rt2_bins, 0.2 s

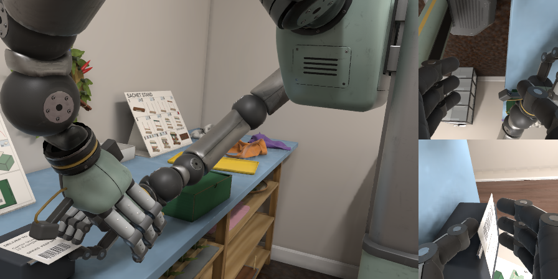R 355 386 83, 6 97 -24, 2 23 97, 21, tips 0 -20 145, 23 19 147, 0 18 146, -23 18 146. L 223 411 153, -1 -57 -82, 100 0 0, 66, tips 0 43 145, 23 -41 147, 0 -41 147, -23 -40 147. Base. Camera -129 791 391, 50 -85 -18, -85 -52 8

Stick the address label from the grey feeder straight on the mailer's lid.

0 128 129 128 128 128 128 216 128 129 128 128 126 128 128 127 128 128 127 128 128 128 128 128 128 128 120 128 128 128 128 128 128 128 128 128 128 128 128 128 128 128
